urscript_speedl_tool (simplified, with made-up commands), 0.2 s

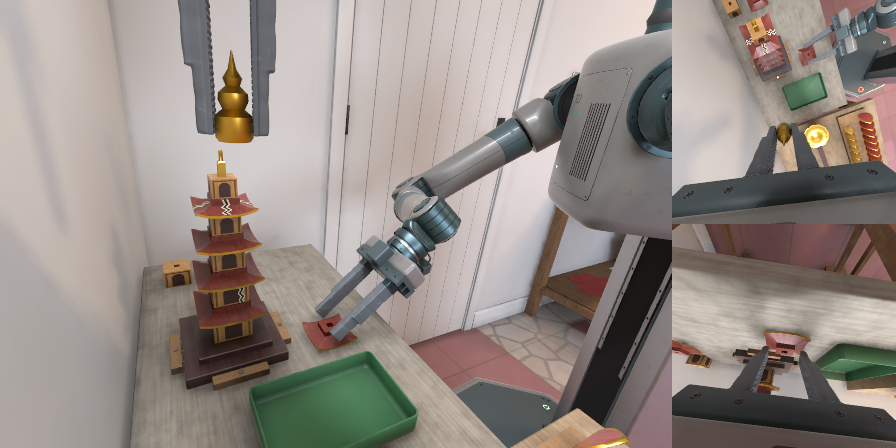R 15 363 485, -69 64 -33, 43 1 -90, 56. L -75 19 259, 0 100 -1, 97 0 23, 26. Base. Camera 396, 2 35 93, 100 -6 0

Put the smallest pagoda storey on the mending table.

right: speedl(in_tool([-0.033, -0.005, -0.095, 0.00, 0.00, 0.00]), a=5)
right: rq_move(144)
left: speedl(in_tool([0.000, 0.000, 0.000, 0.00, 0.00, 0.00]), a=5)
left: rq_move(254)
set_base([0.000, 0.000, 0.00])
